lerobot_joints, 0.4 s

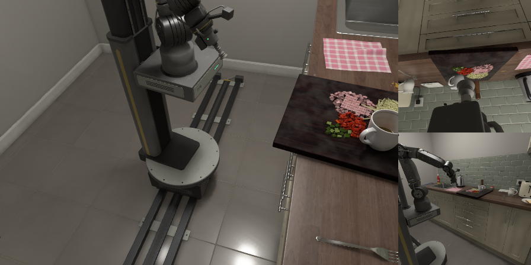R joints 38 -17 -8 131 34 49 99, 355 -186 1096, 56 7 -82, -25 96 -9, 40. Torso joints 450. Base. Camera 676 -881 1583, -36 58 -73, 88 47 -6
{"j1.pos": 38.1, "j2.pos": -17.1, "j3.pos": -7.9, "j4.pos": 130.8, "j5.pos": 33.7, "j6.pos": 49.2, "j7.pos": 99.1, "grip.pos": 100, "t1.pos": 450.5, "forward.pos": 0.0, "left.pos": 0.0, "turn_left.pos": 0.0}

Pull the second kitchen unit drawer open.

{"j1.pos": 30.8, "j2.pos": -1.1, "j3.pos": -13.1, "j4.pos": 132.7, "j5.pos": 54.3, "j6.pos": 37.9, "j7.pos": 59.9, "grip.pos": 100, "t1.pos": 450.5, "forward.pos": 0.0, "left.pos": 0.1, "turn_left.pos": 0.0}
